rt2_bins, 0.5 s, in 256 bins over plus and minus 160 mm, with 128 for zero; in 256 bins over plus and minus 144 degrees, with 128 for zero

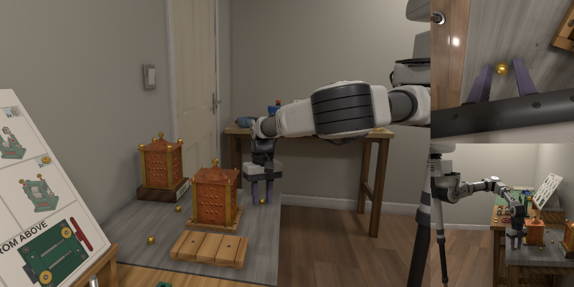R 622 -33 814, -1 0 -100, 86 50 0, 34. Base. Camera 557 794 1188, 24 -94 -23, -97 -24 -2

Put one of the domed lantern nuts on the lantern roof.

0 128 128 127 128 128 128 255 128 128 128
